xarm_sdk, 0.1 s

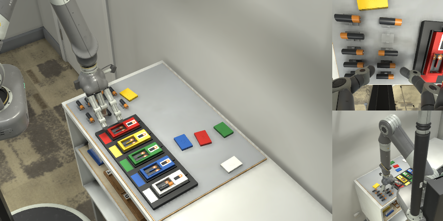R 393 134 56, 2 -6 -100, 29 -95 6, 57, tips 0 -41 176, 30 124 157, 0 39 179, -30 122 159. Base. Camera 299 -1163 1248, 19 70 -69, 96 -29 -2
arm.set_servo_cartesian([392.9, 134.1, 56.4, 176.6, -0.2, 17.0])
arm.set_gripper_position(321)
arm.move_thumb(0.0, -41.4, 175.7)
arm.move_index(30.3, 124.4, 157.0)
arm.move_middle(0.0, 39.3, 178.5)
arm.move_ring(-30.3, 122.1, 159.4)
base.move(0.0, 0.0, 0.0)

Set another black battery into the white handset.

arm.set_servo_cartesian([393.3, 134.6, 55.6, 176.8, -0.3, 17.1])
arm.set_gripper_position(319)
arm.move_thumb(0.0, -41.1, 175.7)
arm.move_index(30.3, 123.9, 157.5)
arm.move_middle(0.0, 39.0, 178.5)
arm.move_ring(-30.3, 124.6, 157.0)
